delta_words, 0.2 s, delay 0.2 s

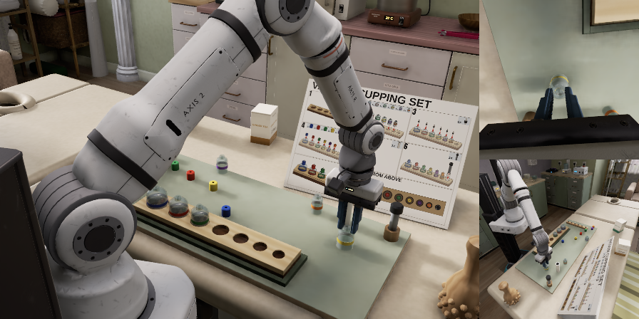R 244 623 832, 0 100 0, -83 0 55, 19. Base. Camera 698, 0 48 88, 100 -1 0

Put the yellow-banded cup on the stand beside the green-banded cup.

R up 2 tipaway 0 close 11
